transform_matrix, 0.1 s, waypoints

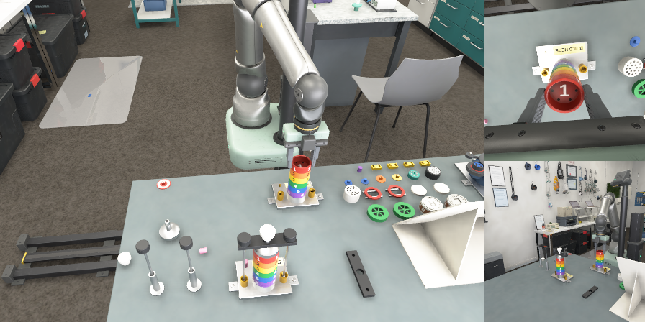R -43 444 154, 0 0 -100, -100 0 0, 55. Camera 188 1133 789, -7 -74 -66, -100 10 0
matrix: -0.003 -1.000 -0.004 -0.043 -1.000 0.003 0.002 0.444 -0.002 0.004 -1.000 0.154; gripper: 0.055

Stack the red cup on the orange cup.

matrix: -0.005 -1.000 0.001 -0.043 -1.000 0.005 0.003 0.445 -0.003 -0.001 -1.000 0.154; gripper: 0.068
